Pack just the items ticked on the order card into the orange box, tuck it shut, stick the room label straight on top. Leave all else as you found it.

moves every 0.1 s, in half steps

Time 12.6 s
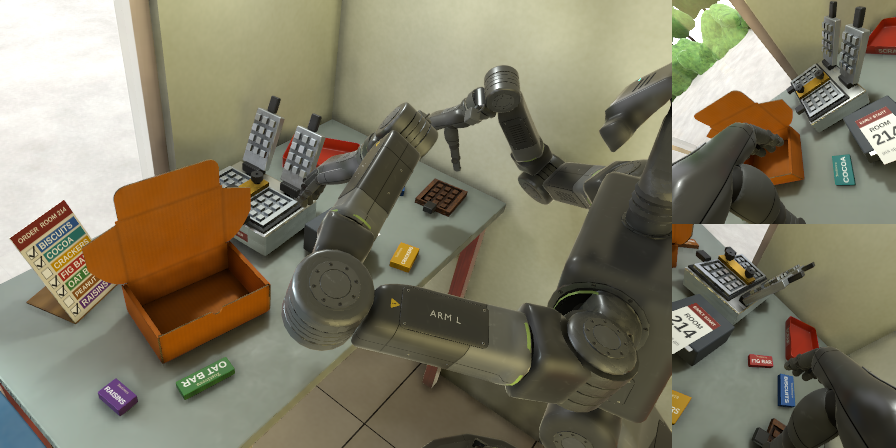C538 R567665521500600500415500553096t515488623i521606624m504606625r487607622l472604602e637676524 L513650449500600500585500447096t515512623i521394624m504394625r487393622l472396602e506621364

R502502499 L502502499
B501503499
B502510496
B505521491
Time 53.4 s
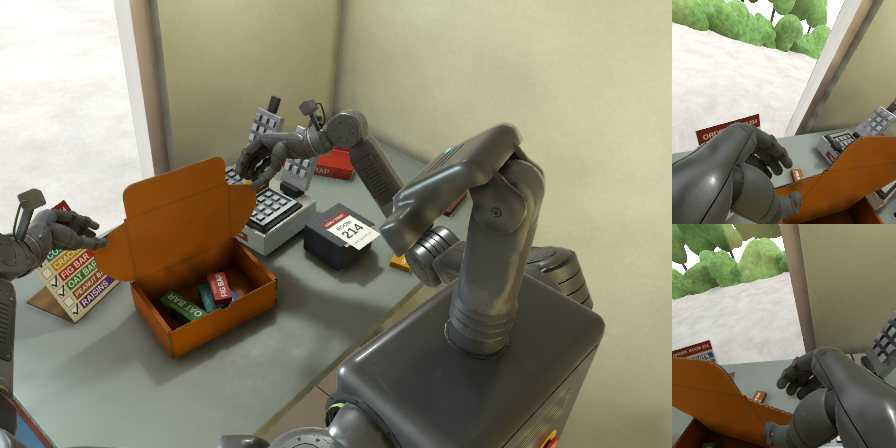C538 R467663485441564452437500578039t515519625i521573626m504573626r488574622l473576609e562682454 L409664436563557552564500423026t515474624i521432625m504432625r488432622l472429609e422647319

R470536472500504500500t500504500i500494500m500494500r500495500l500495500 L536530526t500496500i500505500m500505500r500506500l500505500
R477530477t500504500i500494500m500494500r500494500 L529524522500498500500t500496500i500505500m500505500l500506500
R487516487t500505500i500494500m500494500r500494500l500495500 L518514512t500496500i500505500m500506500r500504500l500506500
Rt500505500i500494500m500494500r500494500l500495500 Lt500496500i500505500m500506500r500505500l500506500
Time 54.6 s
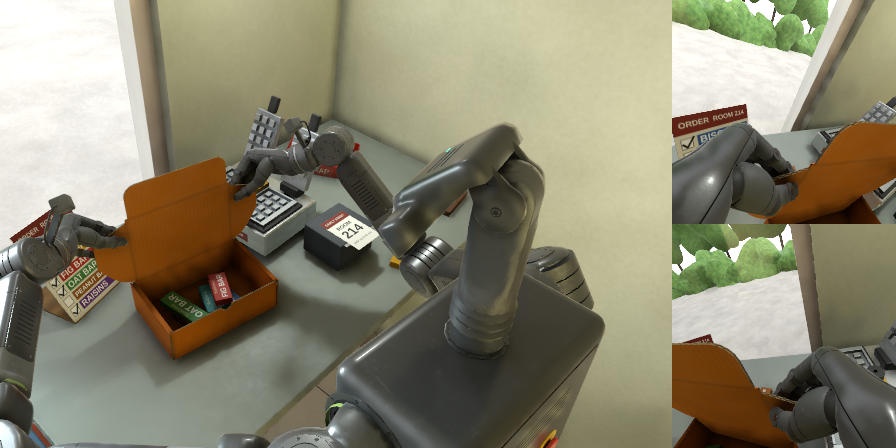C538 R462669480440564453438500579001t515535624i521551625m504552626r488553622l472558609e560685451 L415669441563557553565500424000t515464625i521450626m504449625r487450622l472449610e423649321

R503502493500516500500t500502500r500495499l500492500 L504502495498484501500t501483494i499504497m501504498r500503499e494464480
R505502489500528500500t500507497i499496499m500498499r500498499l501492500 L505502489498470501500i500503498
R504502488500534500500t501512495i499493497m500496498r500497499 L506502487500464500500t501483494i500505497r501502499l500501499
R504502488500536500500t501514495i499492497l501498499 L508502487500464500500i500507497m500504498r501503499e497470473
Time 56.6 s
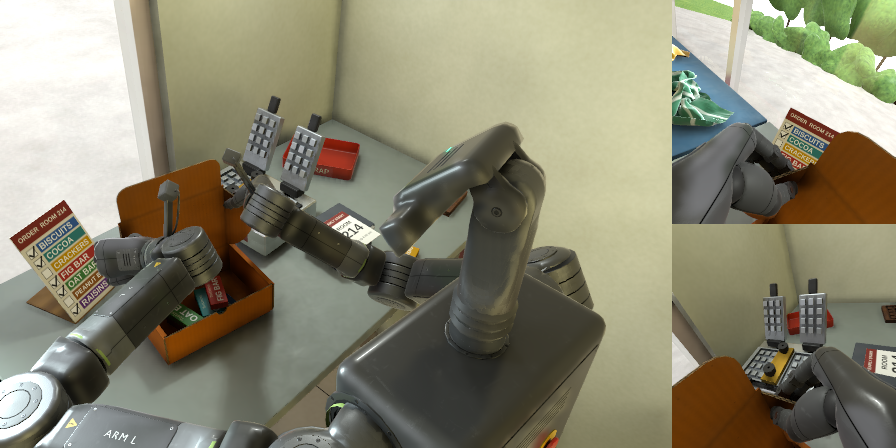C538 R461669473434564538550500587000t515537624i521550625m504551625r487551622l471551610e543685440 L418669436472557577594501533000t515462624i522449626m504449625r488450622l473451609e425649336

R504502507500468500500t500499500i500501500m500501500r500501500l500501500 L494502499501526497500
R505502508498458501500t500498500m500501500r500502500l500502500 L492502498502534499500
R505502508498458501500t500498500i500502500m500502500r500502500 L492502498500534500500
R504500509500458500500t500498500i500503500m500503500r500503500l500503500e552502528 L492502498500534500500
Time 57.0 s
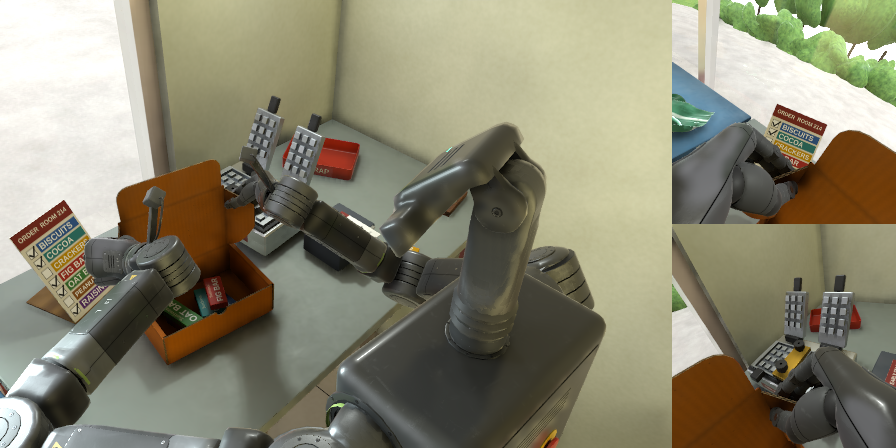C538 R462669474426564520526500596002t515535624i521552625m504552625r487553622l472552610e552688444 L417669436489558581599500513000t516462624i522448626m504449625r488450622l473451609e423649327

R504500509500458500500t500495500i500510501m500507500r500507500l500506500e553498530 L493502497500532500500
R503500512500458500500t500490500i500515499m500513500r501510499l501520500 L496502498502522499500
R508498512498460501500t500485500i500517500m500516500r501514500l501524499
R523484509500474500500t500486500i500515500m500514500r500516500
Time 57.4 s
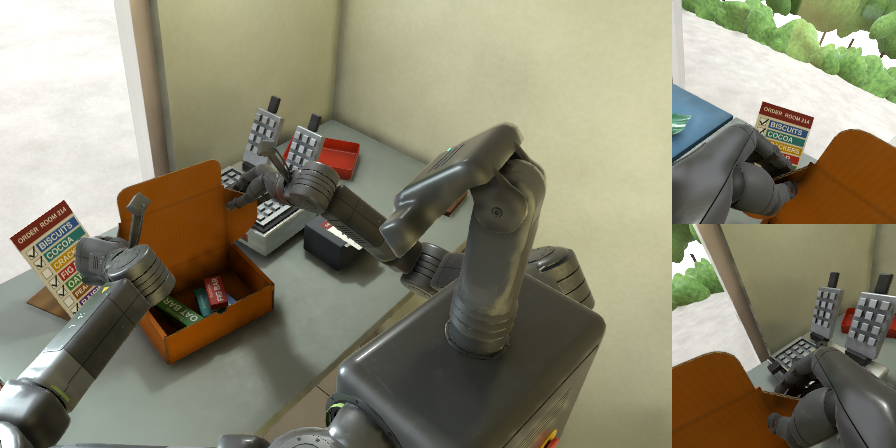C538 R462668475424565498497500600024t515526624i521565625m504564625r488563622l472570610e562687450 L416669436502557582600500497000t516462624i522449626m504449625r488450622l473451609e422648320

R539468505501488502500t500492500i500510500m500511500r500513500
R550454503t500498500l500502500
R555452507500502500500
R549466523500518500500e514482517
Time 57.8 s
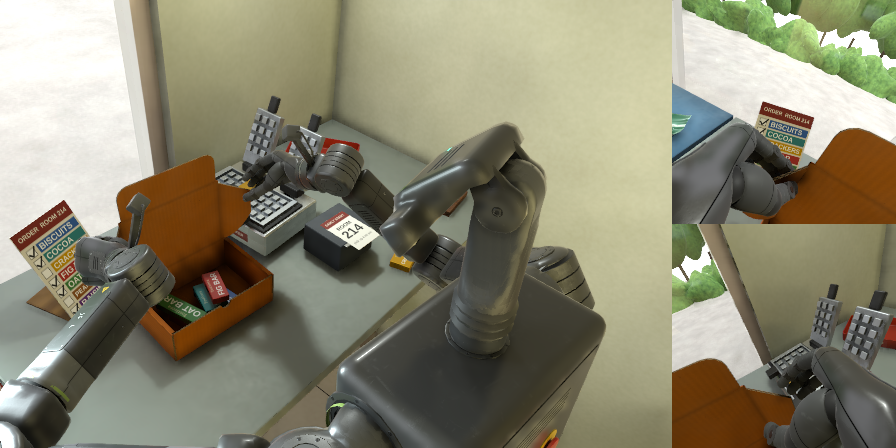C538 R469662476424564494492500600042t515518624i521575625m504575625r488575622l473579609e567685453 L416669436502557582600500498000t516462624i522449626m504449625r488450622l473451609e422648320

R540486539500536500500
R528506551500550500500
R521520551500554500500
R510546537500540500500
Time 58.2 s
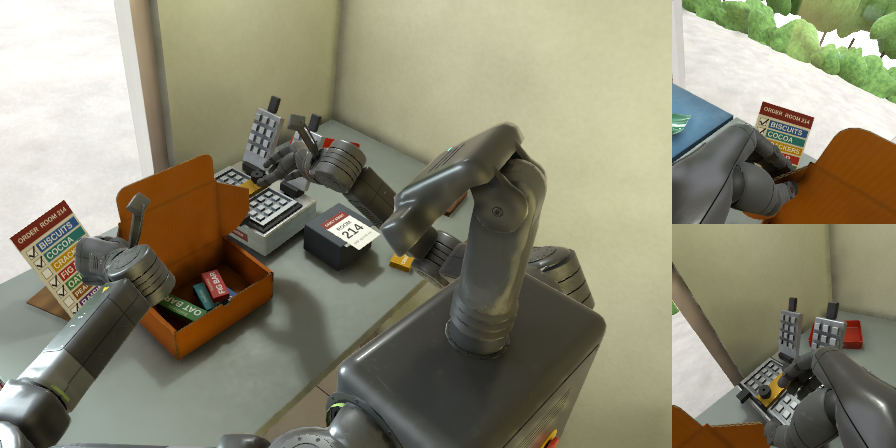C538 R477660486425564517522500597042t515518624i521575625m504575625r488575622l473578609e565684454 L416669436502557582600500498000t516462624i522449626m504449625r488450622l473451609e422648320

R501568516500522500500e507526481
R499572503e520528482
R499560498500504500500e519524485
R498534497
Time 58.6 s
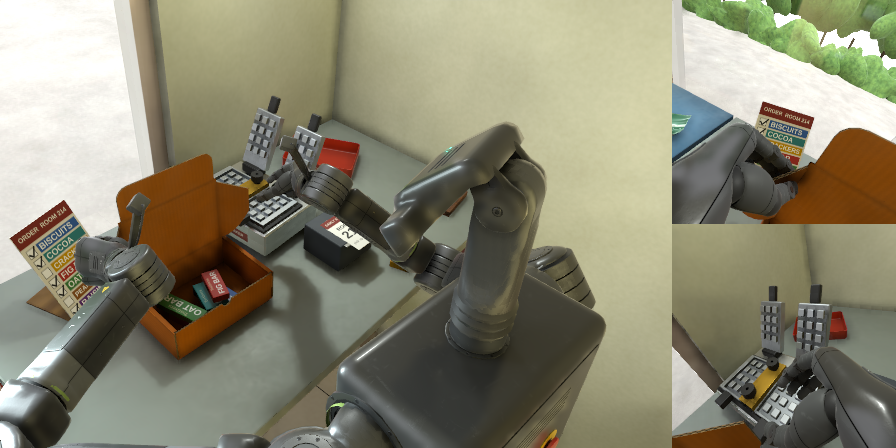C538 R477672489427564525532500595042t515518624i521575625m504575625r488575622l473578609e568689450 L416669436502557582600500498000t516462624i522449626m504449625r488450622l473451609e422648320

R501514497
hold
hold
hold
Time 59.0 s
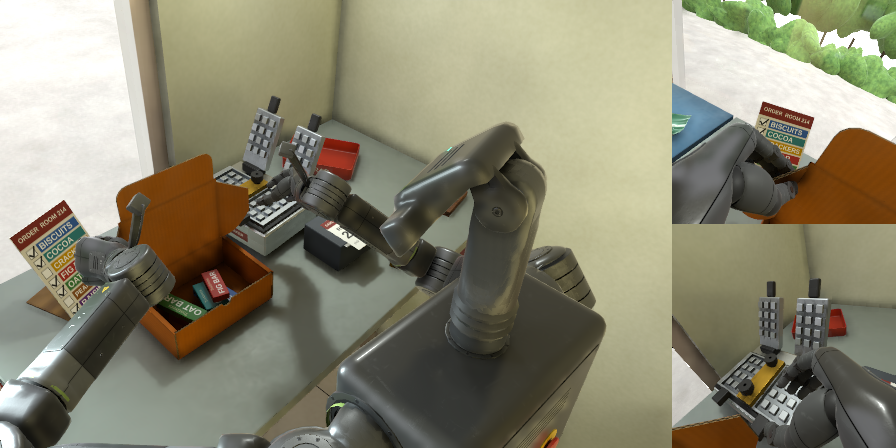C538 R477674488428564525533500595042t515518624i521575625m504575625r488575622l473578609e568690449 L416669436502557582600500498000t516462624i522449626m504449625r488450622l473451609e422648320

R487500516500492500500
R472500530500484500500
R465500535500482500500
R468500524500484500500
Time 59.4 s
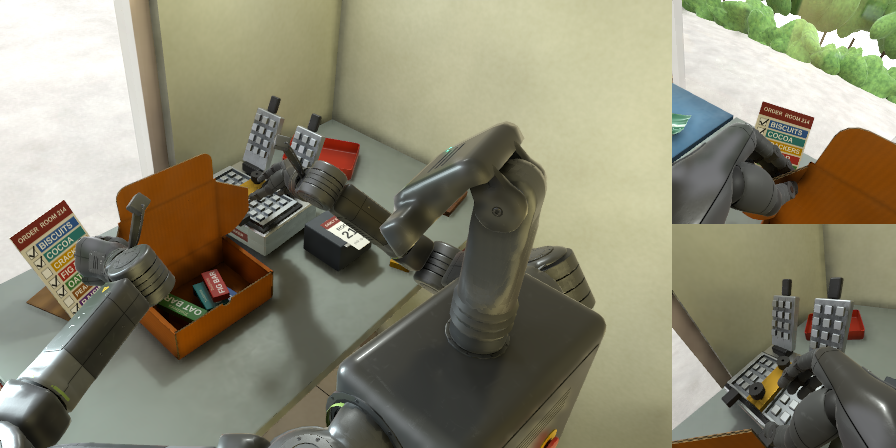C538 R472674494426565518523500597042t515518624i521575625m504575625r488575622l473578609e567688451 L416669436502557582600500498000t516462624i522448626m504449625r488450622l473451609e422648320

R477502498500490500500
R490502473
R495502456501494502500
R491500451501488502500t500499500e505506497
